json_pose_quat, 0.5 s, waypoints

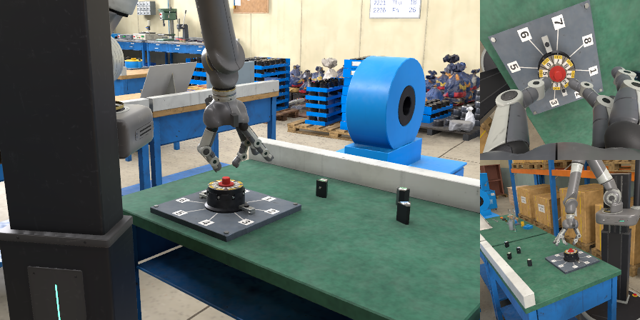R 322 -235 142, 18 2 -98, 57 -81 9, 32, tips 0 -28 175, 30 101 173, 0 27 178, -30 110 169. Base. Camera -995 -504 512, 95 17 -26, 17 -98 -1
{"arm": {"position": [0.322, -0.235, 0.142], "rotation": [0.019, 0.948, 0.305, 0.091], "gripper": 0.032, "thumb": [0.000, -0.028, 0.175], "index": [0.030, 0.101, 0.173], "middle": [0.000, 0.027, 0.178], "ring": [-0.030, 0.110, 0.169]}, "base": [0.000, 0.000, 0.000]}

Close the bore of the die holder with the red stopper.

{"arm": {"position": [0.322, -0.234, 0.237], "rotation": [0.016, 0.948, 0.304, 0.091], "gripper": 0.044, "thumb": [0.000, -0.034, 0.175], "index": [0.030, 0.124, 0.158], "middle": [0.000, 0.032, 0.178], "ring": [-0.030, 0.121, 0.161]}}
